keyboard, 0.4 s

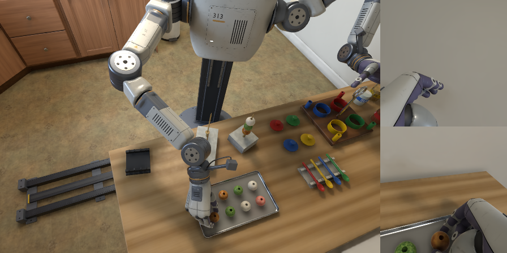R 110 732 192, 43 89 -15, -33 0 -95, 14, tips 15 27 124, 15 68 125, 7 44 74, -10 40 66, -21 39 59. L 585 460 500, -56 6 -83, -73 42 53, 96, tips 15 12 123, 21 -106 124, 4 -106 125, -13 -107 122, -28 -104 102. Base. Camera 755, 4 81 58, 100 -5 0

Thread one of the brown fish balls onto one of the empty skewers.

R> r19 w2 x14 middle 0 0 -4 ring 0 0 -3 little 0 1 -3
